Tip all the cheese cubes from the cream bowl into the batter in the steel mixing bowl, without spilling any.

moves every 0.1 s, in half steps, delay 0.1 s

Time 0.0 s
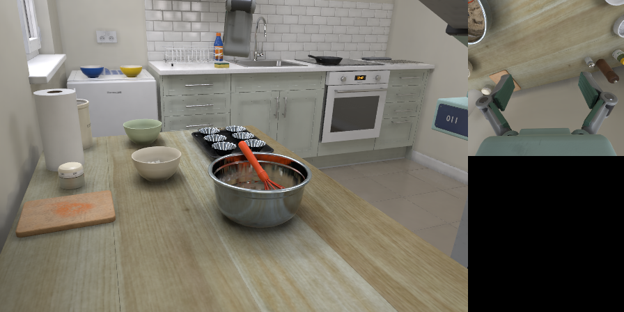C520 R501507359493600504502504400096e524457370

hold
R498502506499504502500
R497504514497508503500
R491508533493520506500
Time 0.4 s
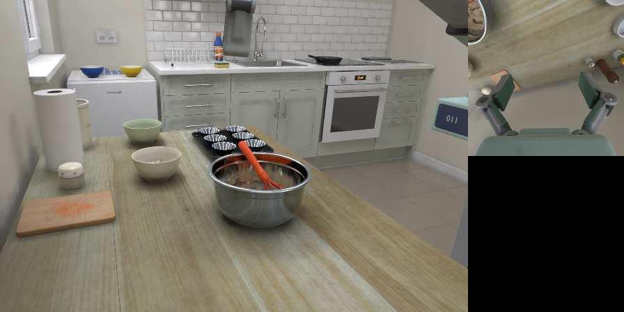C520 R500507359493600504501504400096e524457371

R488512553490532509500
R482518579485548511500
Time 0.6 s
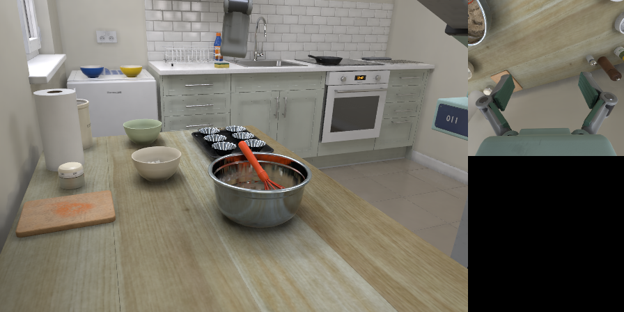C520 R500507362491600503495502400096e525458375

R478526599480560513500
R475532617477570515500
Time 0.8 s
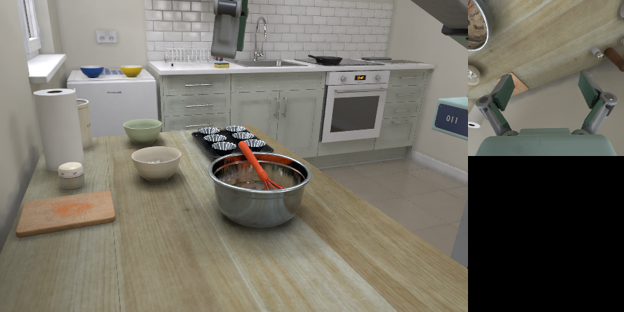C520 R499508366489599501485499401096e525459379

R474538627475574514500
R472540631475576514500
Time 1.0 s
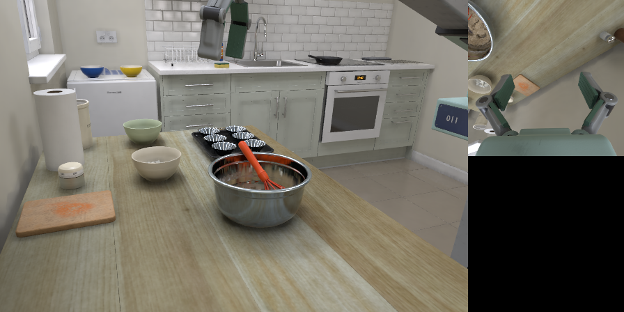C520 R496512378483599496462490408096e527464395

R472542631475576514500
R474544632476576512500
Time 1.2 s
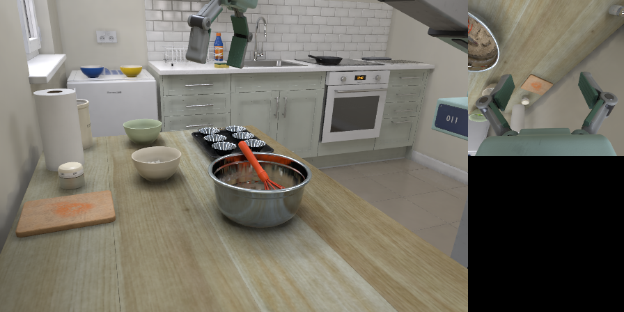C520 R494515389478597493443481420096e528468407

R477546630475574509500
R477550630475574509500
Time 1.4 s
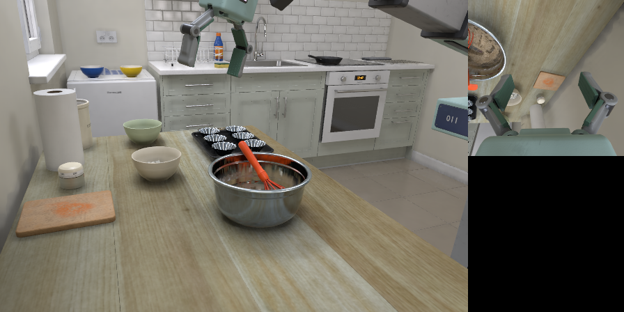C520 R492519400473596491428474436096e529472417

R477552630476572508500
R475552630474572507500
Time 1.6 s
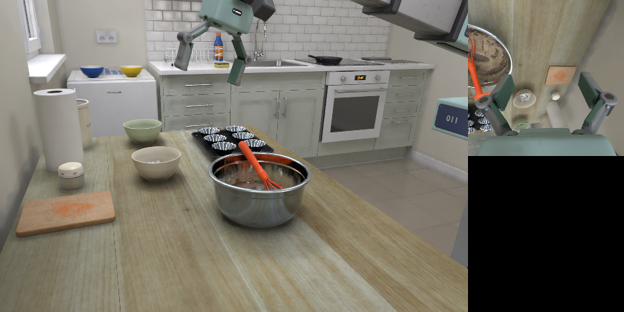C520 R490522408470595490419469450096e530474423

R475552630474572507500
R475554628474572507500
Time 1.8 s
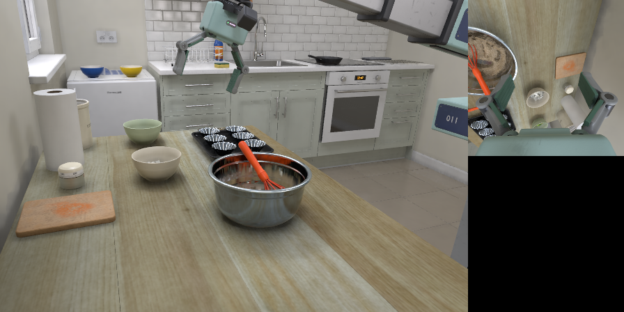C520 R488526419466594490411465470096e531479432

R477556629474570505500
R478558627474570505500
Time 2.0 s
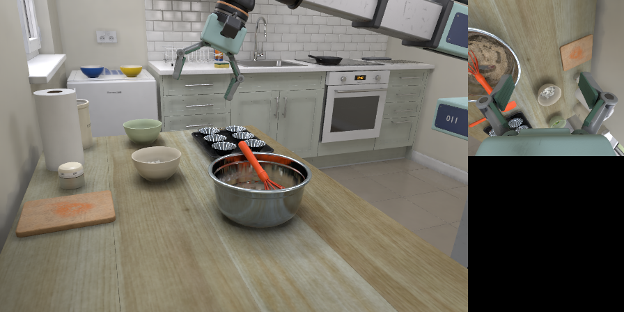C520 R485532433461592490408461498096e531486446

R475560628473570504500
R476560626473572504500
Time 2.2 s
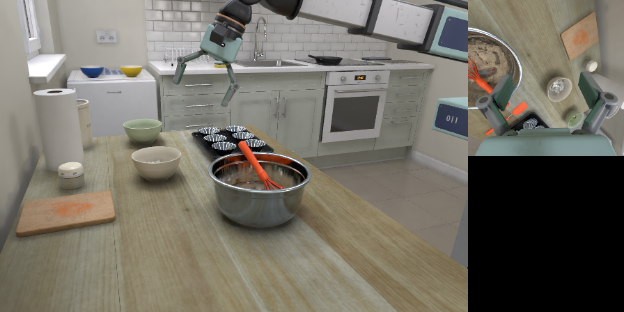C520 R484536441459591491409460514096e531488451

R476562626471572503460
R475562623471572503460
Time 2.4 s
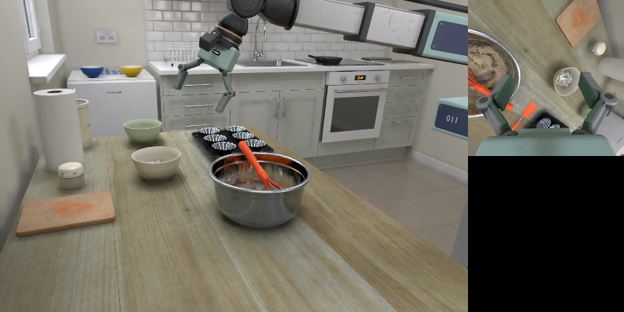C520 R481542454456589492417462540096e531496463

R475564623469574503460
R471566622469574503460
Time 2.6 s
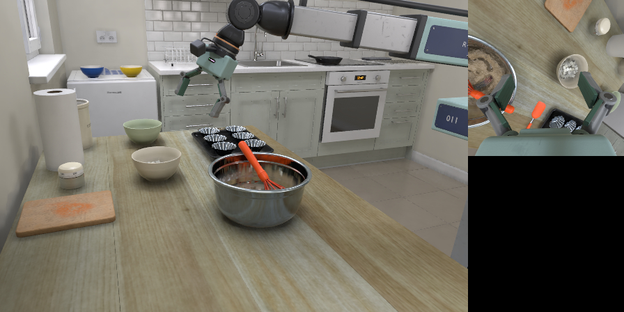C520 R479547464453588494428466560080e530501471

R471568622466576504462
R470568619466576504500
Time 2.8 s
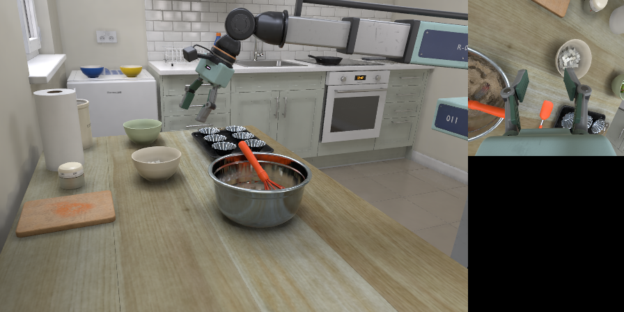C520 R477553474452587496443472577054e529506479

R469568617464578503500
R468570610464578503500
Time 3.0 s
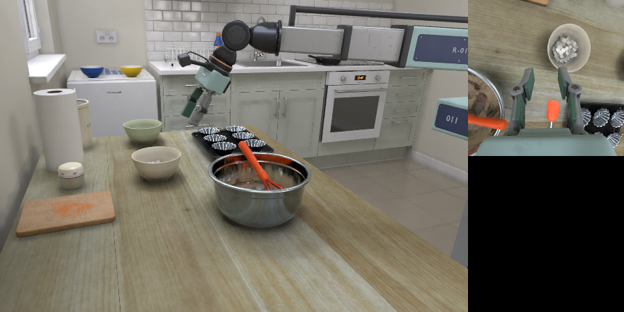C520 R474559484450587498462480590030e527511486

R464568602463578502500
R466566592463574502500
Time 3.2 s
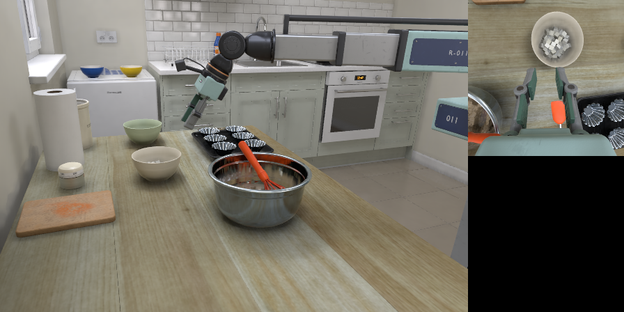C520 R471564494449586500483490598030e525517493

R467560579464570503500
R471552564469562503500
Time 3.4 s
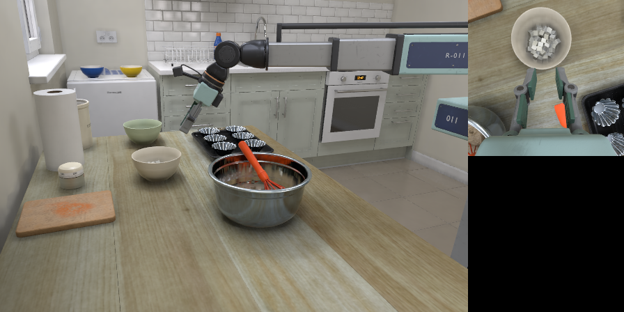C520 R468570501449586501504501600030e522521499

R473542547473552502500
R479530531480540501500
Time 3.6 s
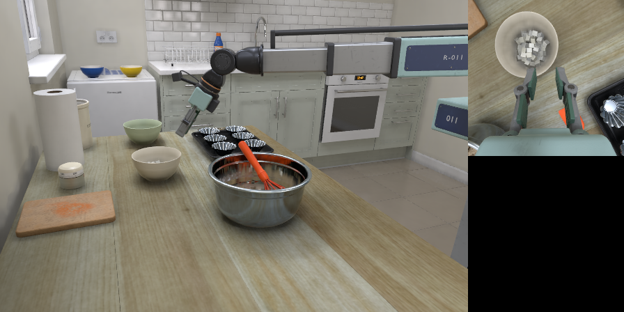C520 R466574507448585503522510597030e519525502

R486520520487528501500
R491510512491516501500
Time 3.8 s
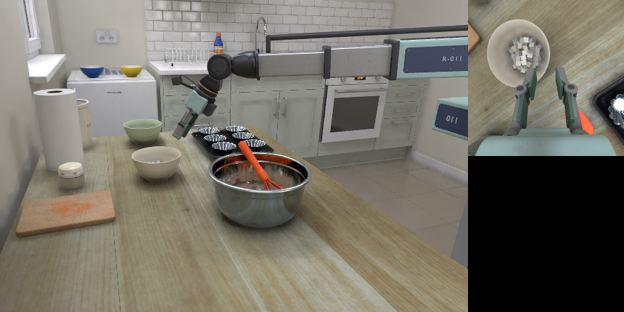C520 R464577509448586504533516593030e518526503

hold
hold
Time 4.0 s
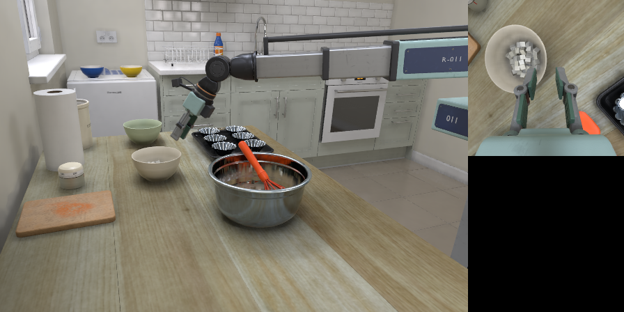C520 R463578510448586504537518591030e517527504

hold
R498502499
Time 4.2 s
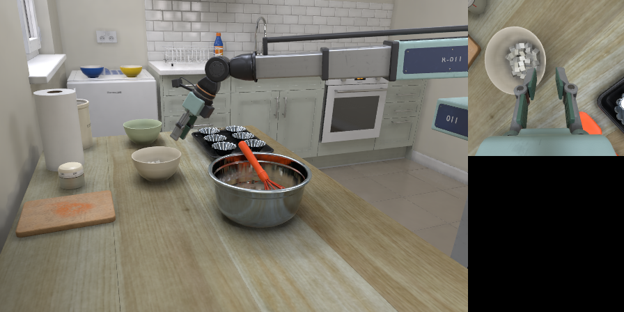C520 R463578510448586504537519591030e517527504

R494512498
R486524497
R475542497
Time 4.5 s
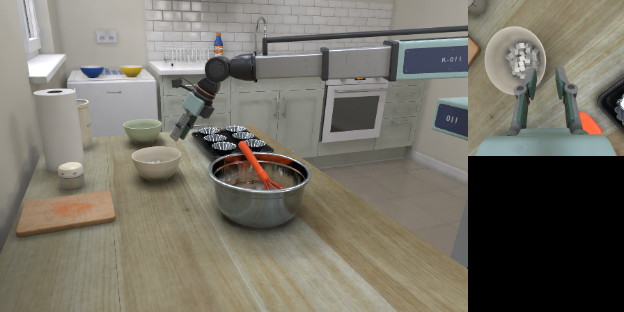C520 R463579510448586504537519591030e516528504

R467556498
R464560499
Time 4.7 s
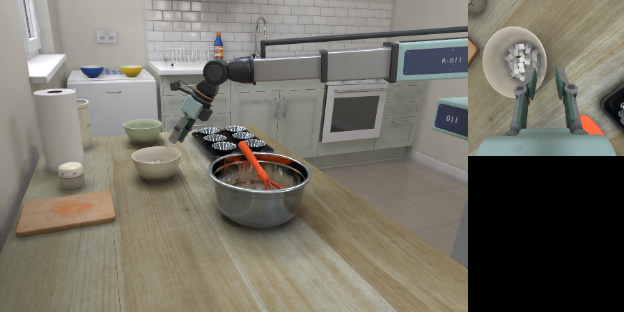C520 R461582510448586504537519591030e514532504

R468554500
R476540501
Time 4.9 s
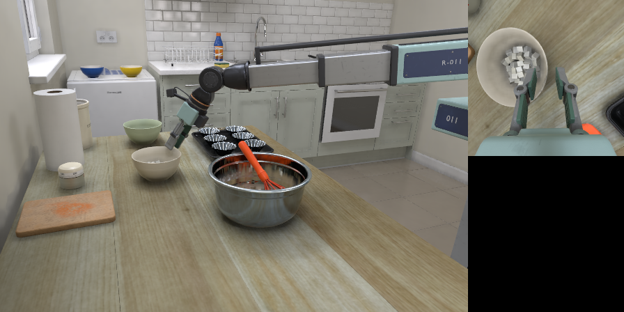C520 R458587510448586504537519591030e511536504

R485526500
R491512501
